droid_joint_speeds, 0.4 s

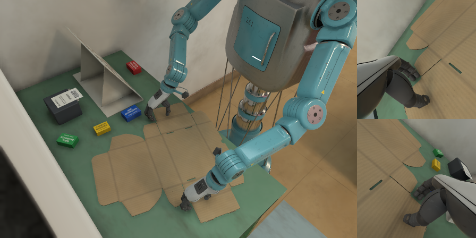R joints 52 14 -79 72 22 -68 76, 512 -68 18, -12 2 -99, 98 -16 -12, 50, tips 15 14 124, 20 79 125, 4 80 125. L joints 42 27 -29 49 44 -50 -10, 581 345 18, -11 2 -99, -98 16 12, 50, tips 15 -13 124, 21 -78 125, 4 -79 125. Torso joints 410. Base. Camera 836 637 849, -34 -58 -74, -87 49 2

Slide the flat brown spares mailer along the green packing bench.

[0.03, 0.07, -0.06, 0.18, 0.01, -0.06, 0.06, 0.45, 0.000, 0.000, 0.000, 0.001, 0.003, 0.001, 0.000, 0.000, 0.000, -0.22, 0.14, 0.02, 0.47, -0.11, -0.13, 0.30, 0.44, 0.000, 0.000, 0.000, 0.001, -0.003, 0.003, 0.000, -0.003, -0.001, -0.003, 0.000, 0.000, 0.000]
